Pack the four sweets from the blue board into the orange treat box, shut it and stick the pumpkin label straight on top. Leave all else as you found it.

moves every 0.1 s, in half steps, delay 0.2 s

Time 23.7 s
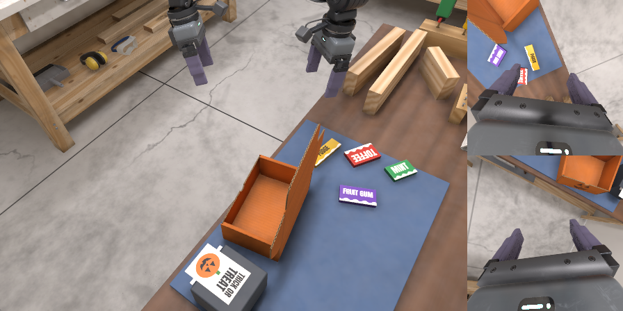C551 R475635424522595477494478403094e406540482 L545641419487599492471504596094e580590499

hold
L497500497498504499500
L486496483492516498500
L466490458484536497500
L443482432472558494500
L422470411461578489500
L401456399452592485500
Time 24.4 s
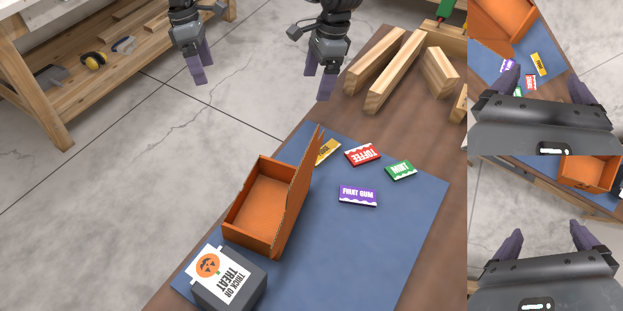C551 R475635424522595477494478403094e406540482 L540639412487598486491513599094e579591497

L385438392443598480500e479522426
L371424397437600475500e475520420
L370414409436596473500e471514429
L374414429437586473500e469508442
L387420448443572476500e475506453
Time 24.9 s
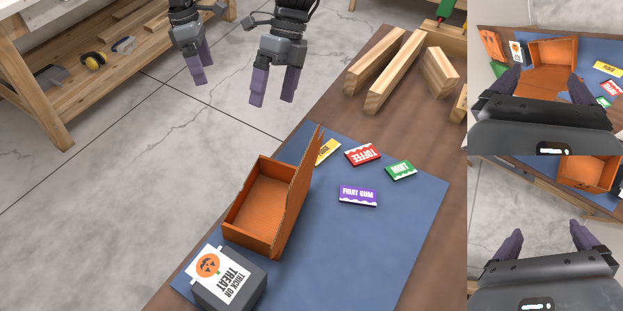C551 R475635424522595477494478403094e405540482 L509624384477585453572547550094e574597478

L412434466454554481500e481502465
L443454480468536488500e487500481
L472478494485518495500e494500495
Le497500501
L500498500
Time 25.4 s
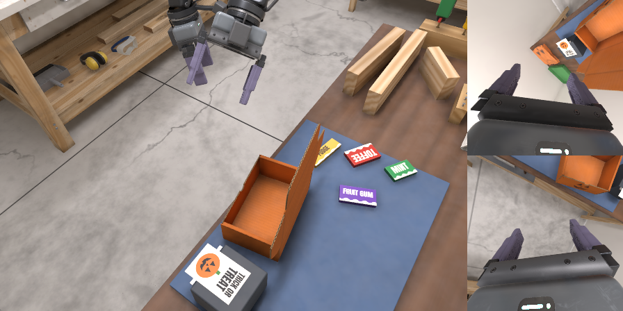C551 R475635424522595477494478403094e406540482 L486606374461567436591539486094e568598465

hold
hold
R500504500 L500506500
R500518500e500518500 L500518500e499518497
R500532500e500532500 L499532502e500534496
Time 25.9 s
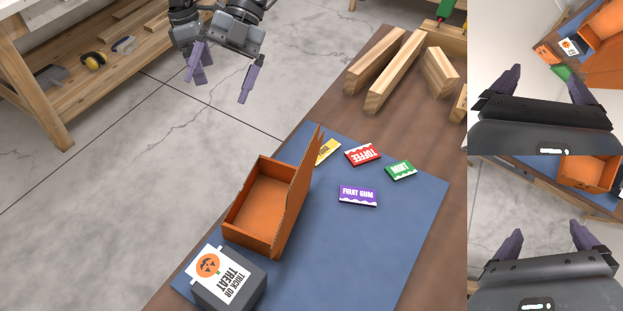C551 R475635424522595477494478403094e406540482 L485606374461566436591539485094e568598465

R502536501e500536500 L502536501e500538496
R500526500e500528500 L500526500e499530497
R500512500 L500514500e499514497
R498502499 Le499502497
hold
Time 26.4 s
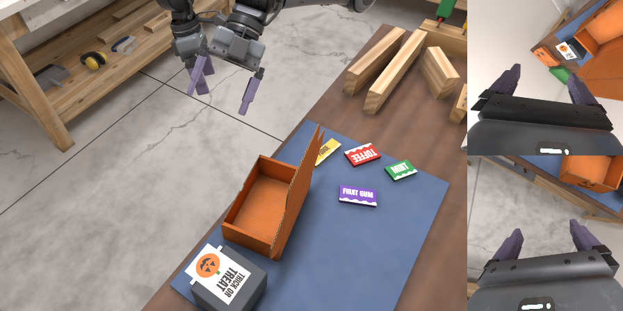C551 R475642424522595477494478403094e406547482 L485614374461566436591539485094e568606465

hold
L500500500
L502500501499502497471
L511506505497512492500
L522514510493526486500
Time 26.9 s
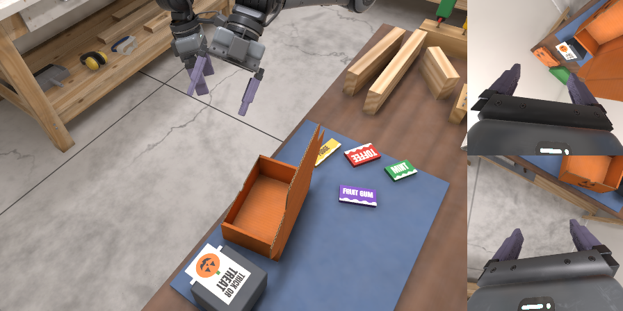C551 R475642424522595477494478403094e405547482 L485614374461567436591539485094e569606465

L534522518490538478500e489496581
L542524519488546473500e474494585
L544526520487548472500e465492567
L543526522486548474500e460494543
L542528524486550474500e477500511
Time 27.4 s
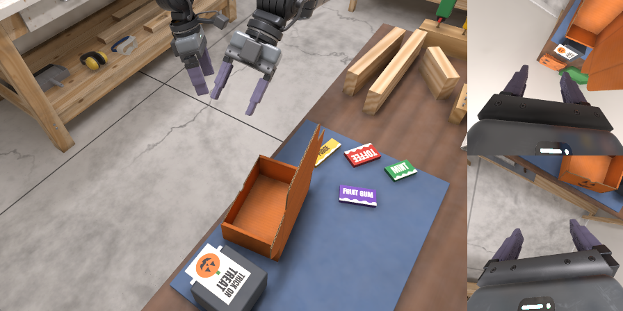C551 R475642424522595477494478403094e406547482 L494619377455570444587519454065e567605479

L544530525486552474500e507504481
L546530524484554473500
L548530524483556475500
L550532525482558476500e587496459
L549530523480558477500e613484460
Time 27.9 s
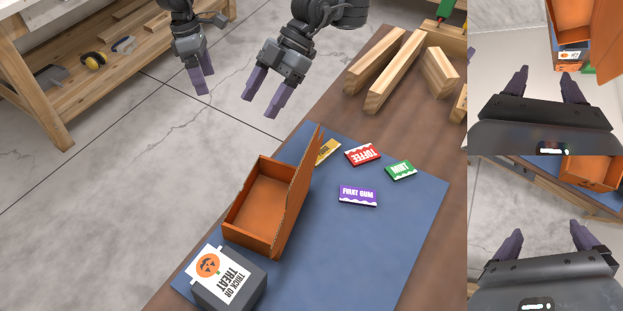C551 R475642424522595477494478403094e405547482 L507626384449574456556490418065e566605481

L549530523479558479500e629468463
L550530525478558481500e611462474
L551530523477558483500e578468489
L548528524476558485500
L551528523475558486500
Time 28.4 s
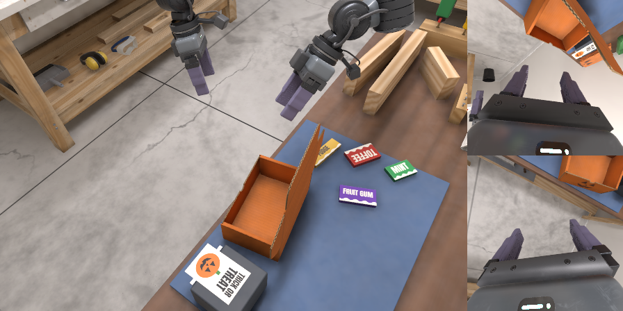C551 R475642424522595477494478403094e405547482 L521635390444578471500465406065e595599473

L553530524475558488500
L551530523474556490500
L551528523474556490500e538474504
L552530522473558492500
L552528522470558493500
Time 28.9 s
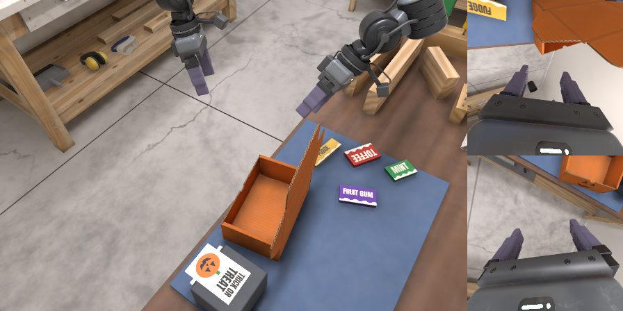C551 R475642424522595477494478403094e405547482 L535643397441579484448447432065e610591473

L552528522469556495500
L549530518471556496500
L545530507470556497500
L542530495468556498500
L537530486468556498500e516484461
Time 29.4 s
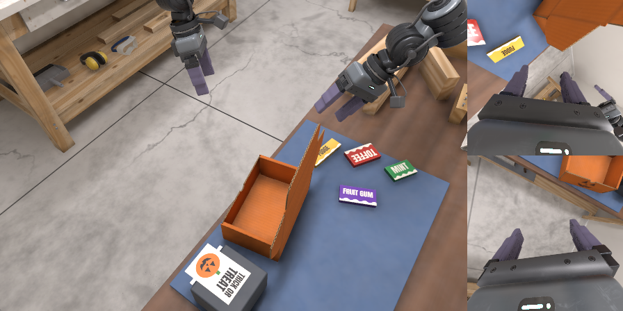C551 R475642424522595477494478403094e405547482 L551652402439579496421439492065e622581471

L532530473467556500500e510488450
L529532465466556502500e507486437
L528532458466556502500e503486431
L525532454466554502500
L524530452465554504500
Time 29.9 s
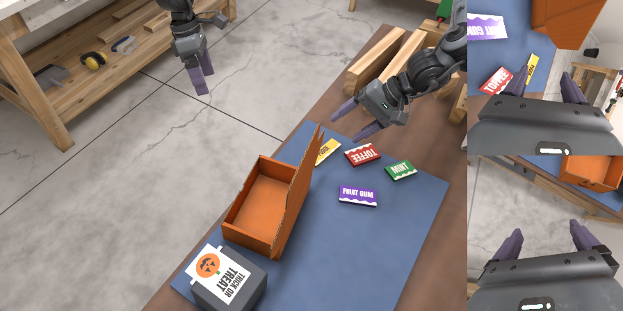C551 R475642424522595477494478403094e405547482 L559660396438578503431444546065e625578460

L524530452465554504500
L524532452463554503500
L524534452463552505500
L524532454464552506500
L520528456466548506500e471476420
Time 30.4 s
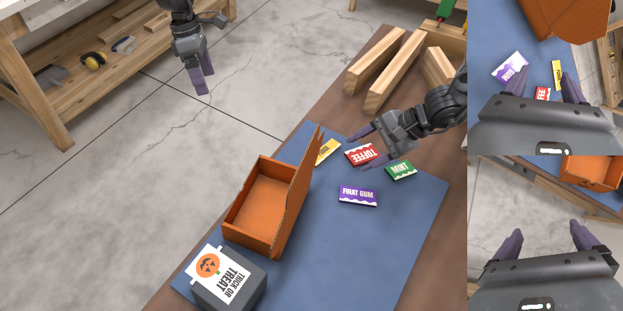C551 R475642424522595477494478403094e406547482 L566670381438578509474469591065e620573434

L517522464472538505500e482460428
L517518473479530502500e484458440
L515520481482526501500e482466448
L515518483484524501500e479476460
L513516486486520502500e479486468
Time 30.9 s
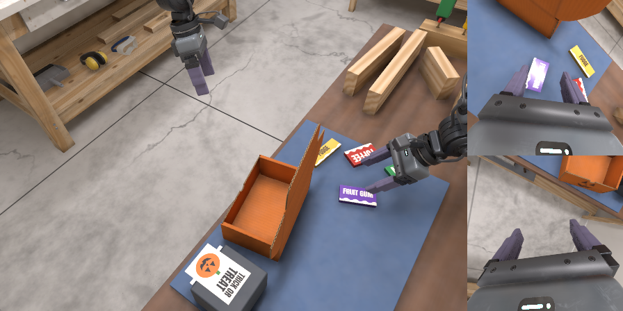C551 R475642424522595477494478403094e406547482 L571675372438578512508491599065e615566419

L509510491490514502500e487492481
hold
hold
L499502502
hold
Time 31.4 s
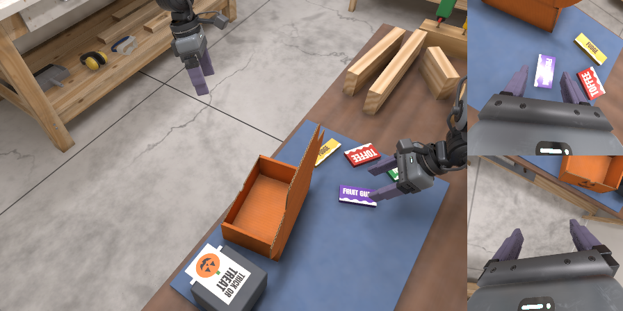C551 R475642424522595477494478403094e406547482 L573678369438578513521501598065e611563411

L491518505
L481538509e474524495
L473550512e463528494
L474550508501500498479e458532496
L480542506e463530499
L485532504e471524500
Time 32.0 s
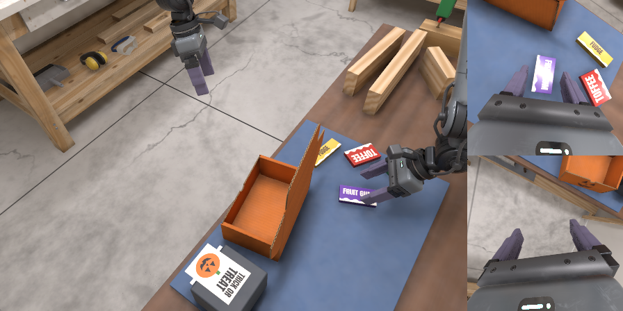C551 R475642424522595477494478403094e406547482 L569686371438578513521500598065e603569410

L492518503e482512501
Le494504499
hold
hold
L497504501500500500496
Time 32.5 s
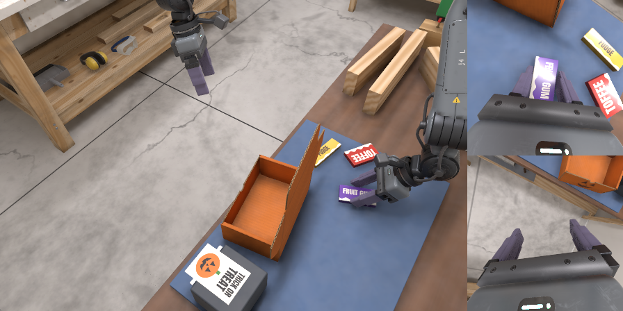C551 R475642424522595477494478403094e406547482 L566691371439578513521500598047e599572410

hold
hold
L500480500
L502454501
L509422500e571420493
L510406507500496500500
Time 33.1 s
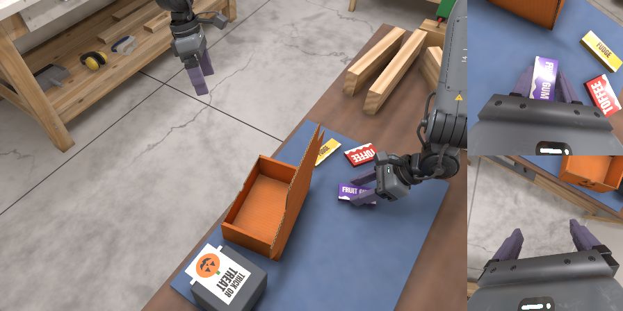C551 R475642424522595477494478403094e406547482 L565689371439578513521500598047e601570410

L502416534499486502500
L489440567499474502500
L474466589501466503500
L464484593501462503500
L448494589499458502500
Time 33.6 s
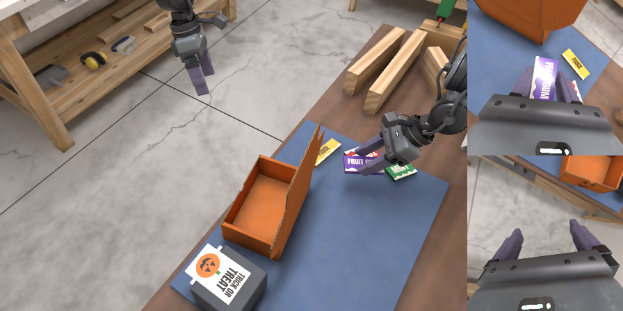C551 R475642424522595477494478403094e405547482 L565668384438578501503500600047e624544414

L434496576499454502500
L417498556500456500500
L405498538500458500500
L404500526500462500500
L411502521500466500500
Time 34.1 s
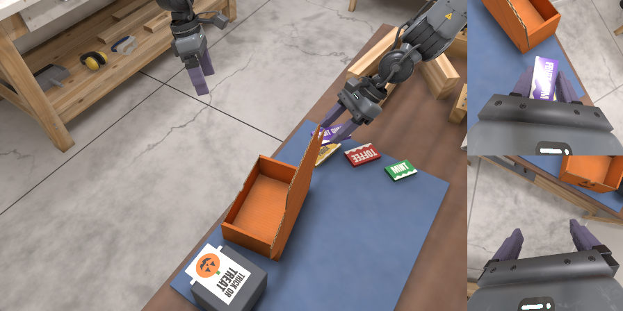C551 R475642424522595477494478403094e406547482 L548667402441578478466500594047e627545418

L432500515500474500500
L454498510500482500500
L479500503
L495500502500498500500
hold
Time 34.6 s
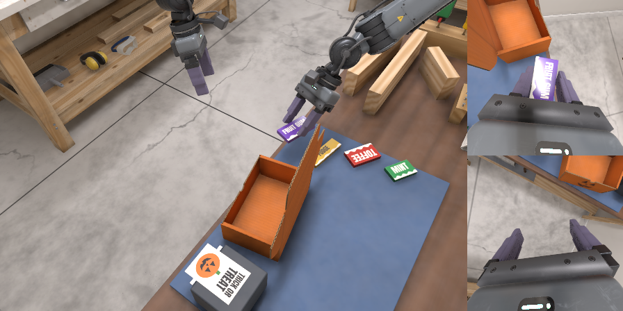C551 R475642424522595477494478403094e406547482 L529667406449578464443500582047e621562422

L500500500
L497502497500498500500
L490502473500490500500
L480502447500480500500
L472504423498472499500
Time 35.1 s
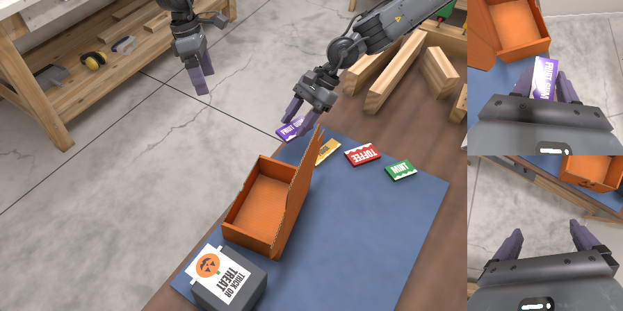C551 R475642424522595477494478403094e406547482 L528667405450578463441500581047e621562422

L466504407498466499500
L466504401500462500500
L465502398500462500500
L464504400500462500500
L465508405500464500500
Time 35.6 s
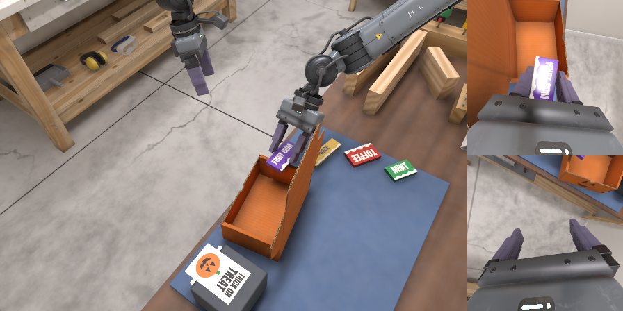C551 R475642424522595477494478403094e406547482 L520668381463578449419500559047e613571421

L469520415500470500500
L471536425500478500500
L477556441500488500500
L481566456
L486564469498498499500
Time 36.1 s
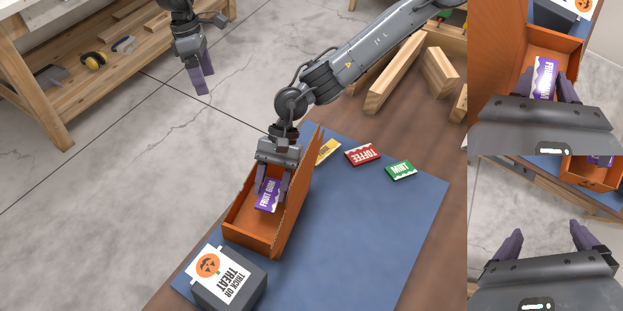C551 R475642424522595477494478403094e406547482 L511675357478578441406500535047e595583419

L489556475498500499514
L493542486
L498528495500500500500
L500514500
hold
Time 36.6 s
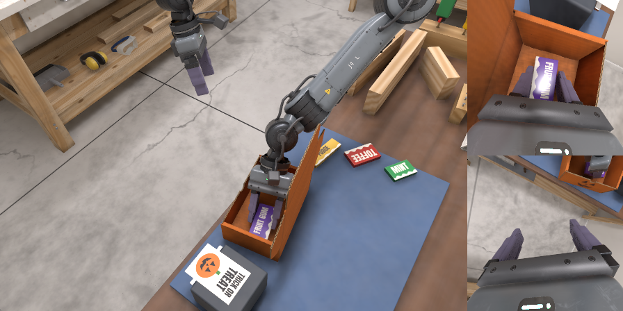C551 R475642424522595477494478403094e406547482 L507690350479578440406501533047e579590420

hold
hold
L500500500
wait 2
L503474508
L510446518500500500490
L519426531
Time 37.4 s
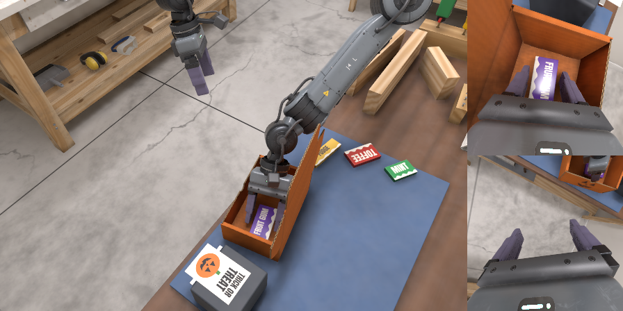C551 R475642424522595477494478403094e405547482 L507690350479578440406500533061e580590420

L522418548500502500500
L528428564499506502500
L537448578497512503500e580462513
L542472592497516503500
L543488597494520504500
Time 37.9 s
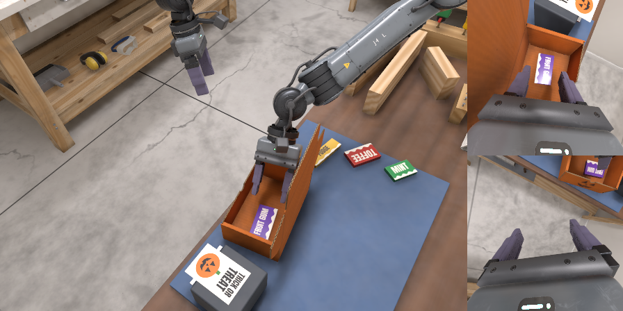C551 R475642424522595477494478403094e405547482 L513671363477577441407500537051e602580420

L547496594493522506500
L554502593494522504500
L564510586494522504500
L573518575494522504500
L581526564494522504500
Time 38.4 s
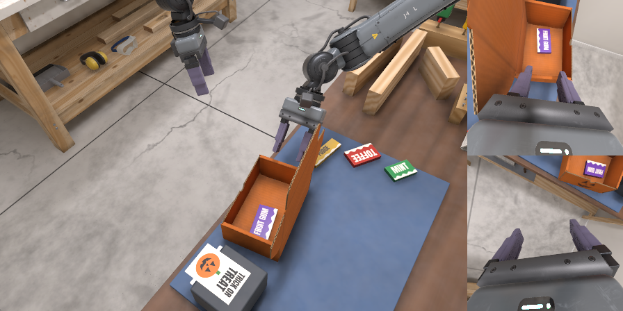C551 R475642424522595477494478403094e405547482 L525668387464574442415499552051e614572423

L585532554494520504500
L583534549494520504500
L576532546494518504500
L559524534497514503500
L538516522499510502500
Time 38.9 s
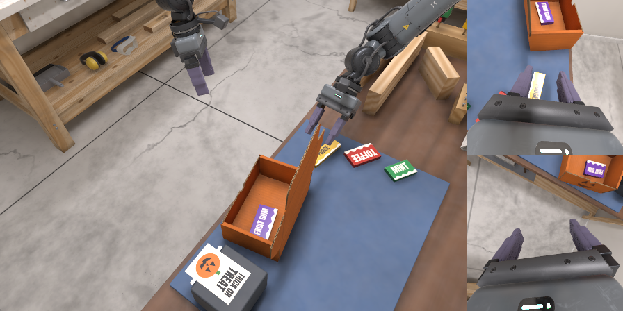C551 R475642424522595477494478403094e405547482 L547675404450569447427500568051e623565428

L520508509
hold
hold
hold
hold
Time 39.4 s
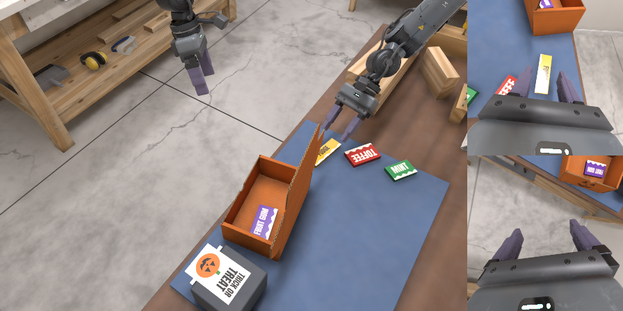C551 R475642424522595477494478403094e405547482 L557679410445567450433500574051e625565431

L489520491
L480540482
L474546479499500502500
L478544481500500500479
L483536485
L488524488
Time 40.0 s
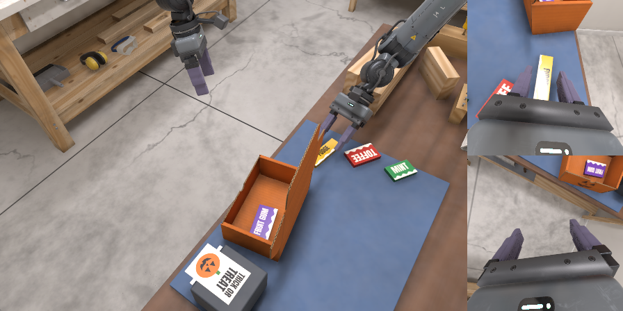C551 R475642424522595477494478403094e406547482 L553686406445567450433500574051e621571432

L496512494
hold
L500500500
hold
hold
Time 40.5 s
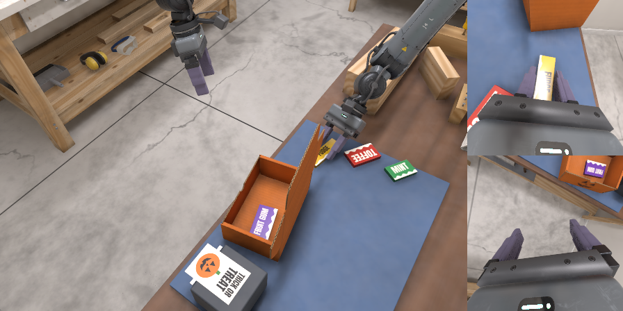C551 R475642424522595477494478403094e406547482 L551692404445567450433500574033e618576433

L500500500500500500496
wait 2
L502480501
L502456501
L505434503
L504418506499498502500
L488416497499494502500
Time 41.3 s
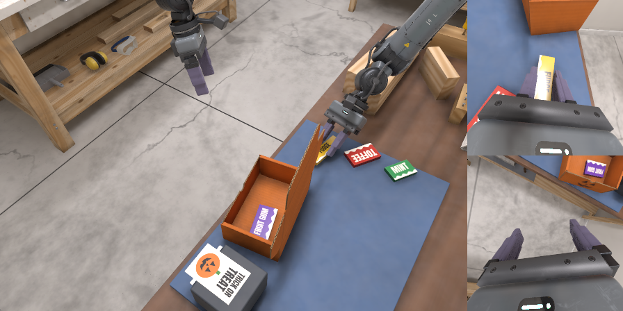C551 R475642424522595477494478403094e405547482 L551687404446567450432500574032e620572432

L464426483500490500500
L436454471500484500500
L421480461499480502500
L419492461499480502500
L429494463500482500500
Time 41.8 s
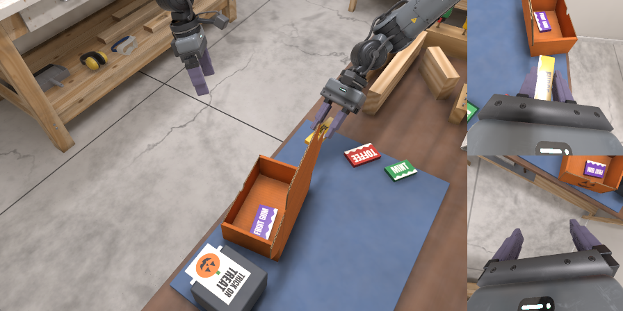C551 R475642424522595477494478403094e406547482 L542667400451567445425500567032e623565427

L447496471500488500500
L465498480500492500500
L484500491
hold
hold
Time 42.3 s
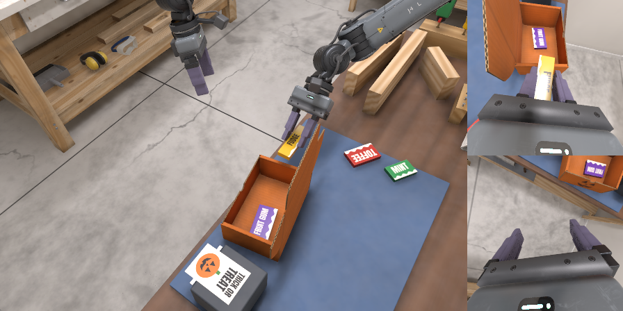C551 R475642424522595477494478403094e406547482 L526666392458567439417500557032e616573427

hold
L490502478500494500500
L479504451500488500500
L467502428500484500500
L463504417500480500500e456526482
